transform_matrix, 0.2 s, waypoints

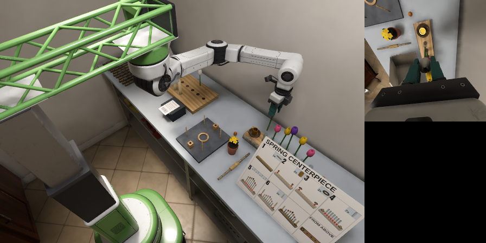R 772 -273 280, -3 1 -100, 100 0 -3, 28. Base. Camera 51 -592 1057, 35 55 -76, 79 -61 -8
matrix: -0.001 1.000 -0.026 0.772 1.000 0.002 0.007 -0.273 0.007 -0.026 -1.000 0.280; gripper: 0.028
base: 0.000 0.000 0.000

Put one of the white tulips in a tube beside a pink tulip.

matrix: -0.001 1.000 -0.023 0.772 1.000 0.001 0.003 -0.273 0.003 -0.023 -1.000 0.273; gripper: 0.025
